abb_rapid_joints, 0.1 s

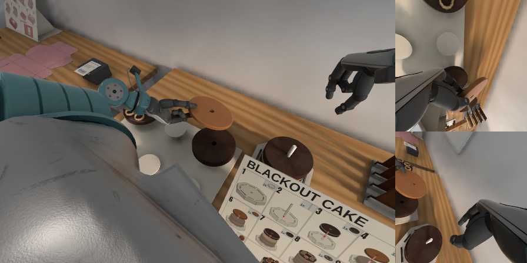R joints 89 2 -73 75 71 -69 17, 501 119 1197, 0 0 -100, 58 82 0, 16, tips 15 25 125, 15 69 125, 7 43 75. L joints -39 26 44 126 88 -63 128, 321 392 1068, 85 -52 6, -5 3 100, 0, tips 16 -39 124, 15 -64 125, 7 -45 63. Torso joints 435. Base. Head 52 52. Camera 78 59 1485, 38 48 -79, 79 -62 0
T_ROB_R: MoveAbsJ [88.8,1.7,-73.1,74.9,70.8,-69.4,17.3], vmax, fine, tool0;
T_ROB_R: g_MoveTo 16.5;
T_ROB_R: Set_thumb [15.1,24.6,124.5];
T_ROB_R: Set_index [15.0,68.9,125.4];
T_ROB_R: Set_middle [6.6,43.3,74.7];
T_ROB_L: MoveAbsJ [-38.5,26.1,44.4,125.8,87.7,-63.0,127.8], vmax, fine, tool0;
T_ROB_L: g_MoveTo 0.2;
T_ROB_L: Set_thumb [16.0,-39.2,124.3];
T_ROB_L: Set_index [15.1,-64.0,125.3];
T_ROB_L: Set_middle [6.6,-44.7,63.1];
Set_torso [435.4];
Set_base [0.0,0.0,0.0];
Set_head [51.8,52.1];

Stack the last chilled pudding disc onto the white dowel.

T_ROB_R: g_MoveTo 16.3;
T_ROB_R: Set_thumb [15.3,25.2,124.5];
T_ROB_R: Set_index [15.0,69.0,124.9];
T_ROB_R: Set_middle [6.6,43.3,74.8];
T_ROB_L: MoveAbsJ [-31.3,33.0,36.3,124.9,87.1,-64.2,130.3], vmax, fine, tool0;
T_ROB_L: g_MoveTo 0.0;
T_ROB_L: Set_thumb [16.0,-47.2,121.4];
T_ROB_L: Set_index [16.2,-55.9,123.2];
T_ROB_L: Set_middle [6.6,-44.7,63.0];
